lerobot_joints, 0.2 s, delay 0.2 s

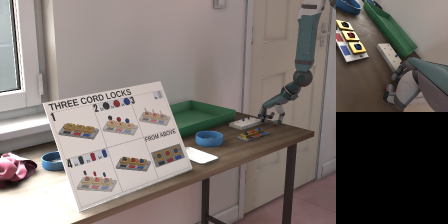R joints 18 44 135 -35 0, 466 -116 7, 0 0 -100, 95 -31 0, 7, tips 18 31 106, 18 62 108, 6 44 74. Torso joints 605. Base. Camera 551 1752 563, 18 -95 -27, -98 -18 0
{"j1.pos": 18.0, "j2.pos": 43.6, "j3.pos": 134.8, "j4.pos": -35.2, "j5.pos": -0.2, "grip.pos": 7, "thumb_x.pos": 17.6, "thumb_y.pos": 31.1, "thumb_z.pos": 106.3, "index_x.pos": 18.0, "index_y.pos": 62.2, "index_z.pos": 107.6, "middle_x.pos": 6.5, "middle_y.pos": 43.8, "middle_z.pos": 73.7, "t1.pos": 604.8, "forward.pos": 0.0, "left.pos": 0.0, "turn_left.pos": 0.0}

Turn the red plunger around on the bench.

{"j1.pos": 17.9, "j2.pos": 44.3, "j3.pos": 134.0, "j4.pos": -35.3, "j5.pos": -0.1, "grip.pos": 7, "thumb_x.pos": 17.6, "thumb_y.pos": 30.7, "thumb_z.pos": 106.6, "index_x.pos": 18.0, "index_y.pos": 62.2, "index_z.pos": 107.6, "middle_x.pos": 6.4, "middle_y.pos": 43.9, "middle_z.pos": 73.8, "t1.pos": 604.8, "forward.pos": 0.0, "left.pos": 0.0, "turn_left.pos": 0.0}
